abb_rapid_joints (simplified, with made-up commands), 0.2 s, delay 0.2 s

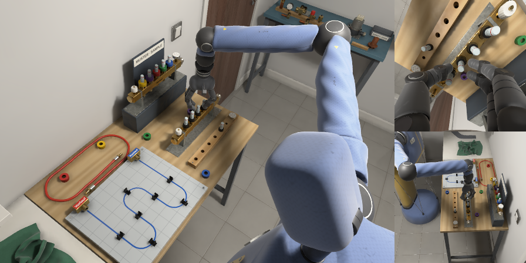R joints 116 52 -124 99 -76 13 84, 767 -444 168, -1 0 -100, 64 76 -1, 32, tips 0 -28 176, 15 26 178, -15 26 178. Torso joints 735. Camera 85 301 1118, 45 -49 -75, -67 -74 9
MoveAbsJ [116.1,52.4,-123.6,98.9,-75.8,13.2,83.7], v10, fine, tool0;
g_MoveTo 31.7;
Set_thumb [0.0,-27.9,176.5];
Set_index [15.2,26.3,177.8];
Set_middle [-15.2,26.3,178.1];
Set_torso [735.0];

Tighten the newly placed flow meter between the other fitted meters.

MoveAbsJ [114.4,52.2,-124.7,98.7,-73.4,12.0,81.4], v100, fine, tool0;
g_MoveTo 31.9;
Set_thumb [0.0,-28.0,176.7];
Set_index [15.2,26.5,177.6];
Set_middle [-15.2,26.9,178.0];
